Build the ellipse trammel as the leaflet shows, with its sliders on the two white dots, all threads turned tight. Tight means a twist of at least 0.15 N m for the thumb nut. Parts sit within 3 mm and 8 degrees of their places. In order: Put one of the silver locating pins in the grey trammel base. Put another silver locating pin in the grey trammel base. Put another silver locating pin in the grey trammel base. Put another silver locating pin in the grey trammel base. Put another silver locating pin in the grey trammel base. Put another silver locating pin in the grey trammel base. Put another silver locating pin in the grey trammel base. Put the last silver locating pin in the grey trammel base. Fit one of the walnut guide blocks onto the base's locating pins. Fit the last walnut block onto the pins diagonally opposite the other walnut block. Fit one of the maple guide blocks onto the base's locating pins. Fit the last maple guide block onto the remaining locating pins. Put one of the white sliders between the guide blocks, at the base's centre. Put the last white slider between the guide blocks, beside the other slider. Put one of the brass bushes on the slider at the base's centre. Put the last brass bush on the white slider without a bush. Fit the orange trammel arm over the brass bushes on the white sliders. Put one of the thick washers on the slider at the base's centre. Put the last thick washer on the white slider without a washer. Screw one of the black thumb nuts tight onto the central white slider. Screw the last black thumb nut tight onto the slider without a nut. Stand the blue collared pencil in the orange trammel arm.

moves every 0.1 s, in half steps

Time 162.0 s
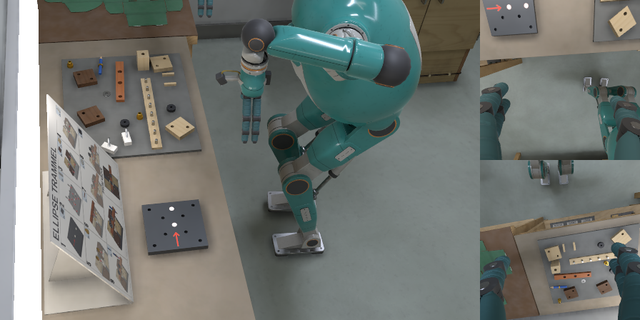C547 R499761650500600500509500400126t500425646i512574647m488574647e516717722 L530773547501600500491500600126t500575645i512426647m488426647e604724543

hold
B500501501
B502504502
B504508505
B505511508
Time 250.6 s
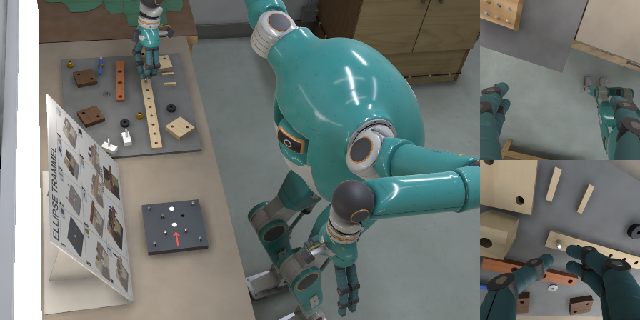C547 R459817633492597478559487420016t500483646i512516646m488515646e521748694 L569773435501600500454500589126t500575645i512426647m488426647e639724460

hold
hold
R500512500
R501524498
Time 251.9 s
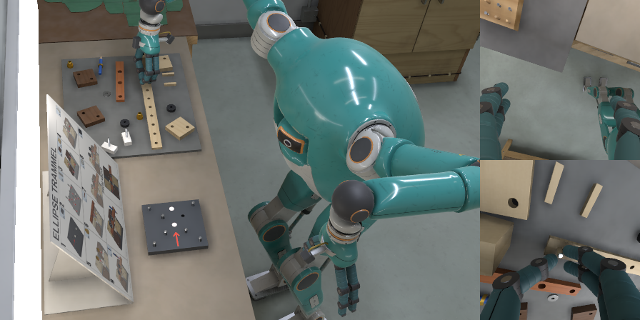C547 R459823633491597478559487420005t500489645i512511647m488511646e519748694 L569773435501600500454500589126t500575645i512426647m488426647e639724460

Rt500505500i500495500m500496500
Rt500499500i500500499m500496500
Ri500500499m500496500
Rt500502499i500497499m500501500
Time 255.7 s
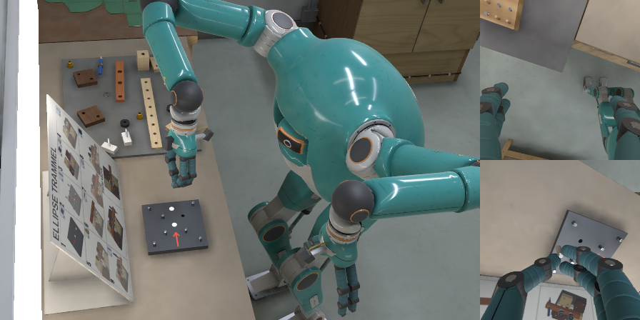C547 R491810521495597477558484420000t500492646i512510647m488506645e472740606 L569773435501600500454500589126t500575645i512426647m488426647e639724460

R520526433
R514538456
R505536478
R501530493
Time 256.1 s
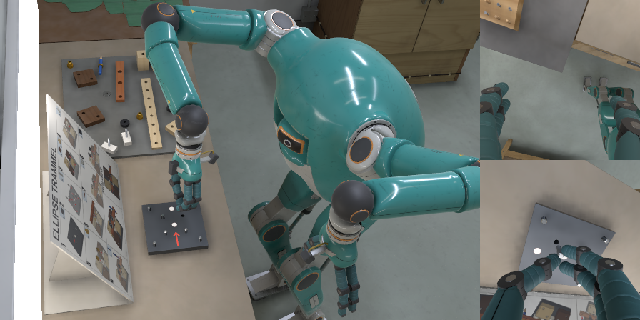C547 R495817510495597477558484420000t500492646i512510647m488506645e474744594 L569773435501600500454500589126t500575645i512426647m488426647e639724460

R500518500
hold
hold
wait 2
R497504500
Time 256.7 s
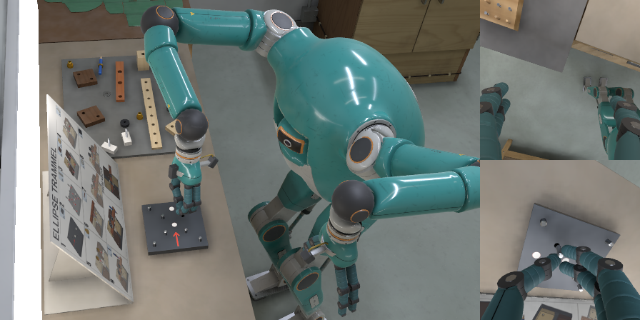C547 R495819510494597476559484421000t500492646i512510647m488506645e474746594 L569773435501600500454500589126t500575645i512426647m488426647e639724460

R496508499
hold
R500502500
hold
hold
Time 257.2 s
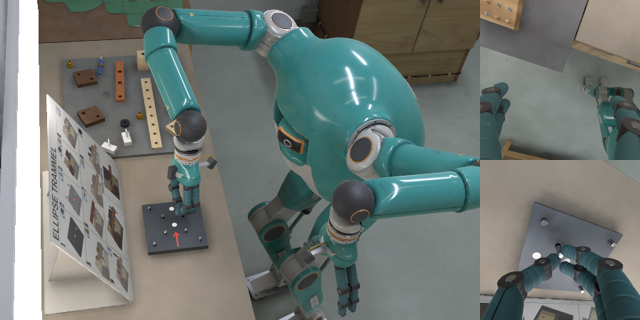C547 R494820510494597476559484421000t500492646i512510647m488506645e474746594 L569773435501600500454500589126t500575645i512426647m488426647e639724460

hold
R500504500
R501506498
R501506498
R500504500
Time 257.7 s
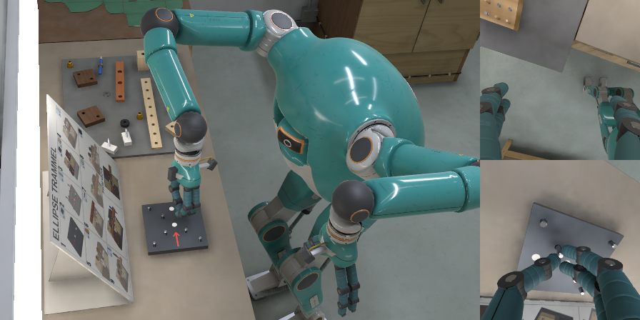C547 R494821510495597476559484421000t500492646i512510647m488506645e474747593 L569773435501600500454500589126t500575645i512426647m488426647e639724460

R500506500
R500506500
hold
hold
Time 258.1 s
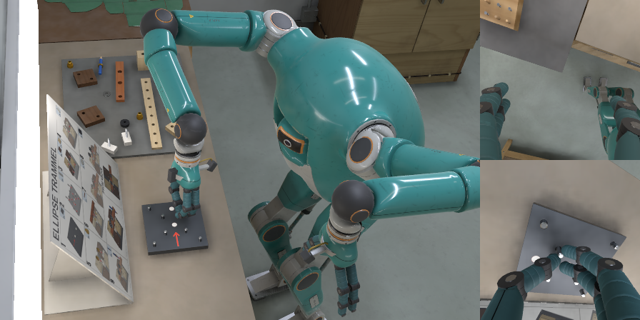C547 R494822510494597476559484421000t500492646i512510647m488506645e474748593 L569773435501600500454500589126t500575645i512426647m488426647e639724460

R500500500
hold
hold
R500504500
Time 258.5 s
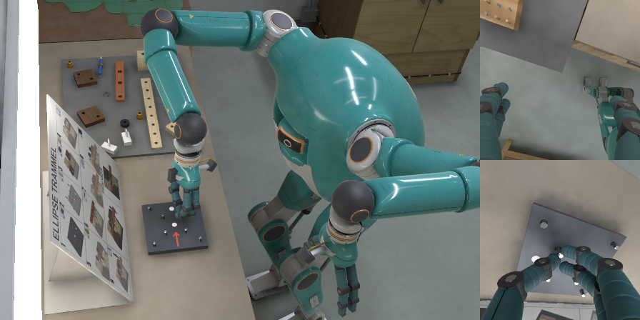C547 R494822510494597476559484421000t500492646i512510647m488506645e474748593 L569773435501600500454500589126t500575645i512426647m488426647e639724460

R500508500i500496499
Rt500501500i500499500
Rt500499500i500501500m500501500
Rt500497500i500502499m500503500
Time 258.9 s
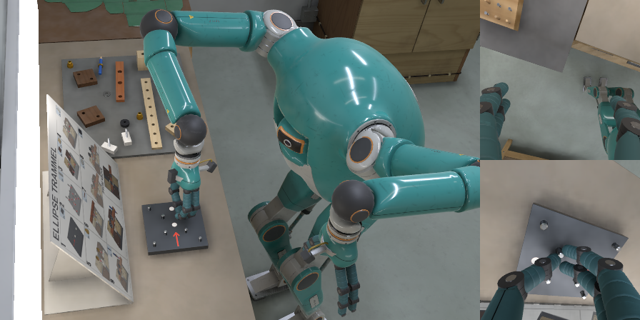C547 R494823510494597476559484421000t500493646i512511648m488506645e474748593 L569773435501600500454500589126t500575645i512426647m488426647e639724460

Rt500496500i500503499m500504500
Rt500495500i500504499m500505500
Rt500490501i500505500m500506501
Rt500490501i500503500m500506501
